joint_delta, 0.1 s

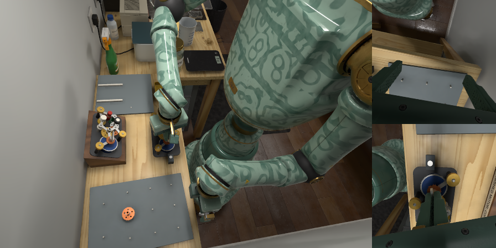R joints 66 1 -104 80 90 -86 -169, 358 53 95, 0 1 -100, 98 19 1, 3. L joints -7 7 2 118 61 -140 50, 298 278 92, 0 1 -100, 9 100 1, 110. Torso joints 462. Base. Camera 449 394 731, -22 -50 -84, -97 23 12

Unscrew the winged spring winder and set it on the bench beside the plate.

R500503501503498502577534 L500500500499500500500500
